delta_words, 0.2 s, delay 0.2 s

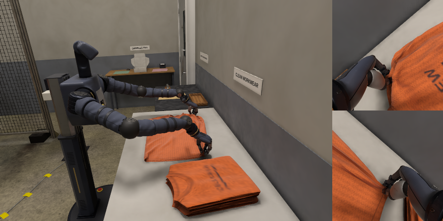R 182 647 1017, 0 100 0, 100 0 6, 1, tips 15 34 125, 22 50 126, 5 51 126, -12 47 122, -28 49 109. L 190 664 1583, 0 100 0, -100 0 -5, 0, tips 14 -35 124, 20 -49 125, 6 -50 125, -13 -47 121, -28 -49 109. Base. Camera 1499, -2 36 93, 100 5 0

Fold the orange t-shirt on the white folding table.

R left 4 up 13 away 1 close 1t504533485i496483492m500489494r500500500l500501500 L right 3 up 14 away 10 ccw 1t504469486i499517492m499508496r500500500l500500500 B500500500
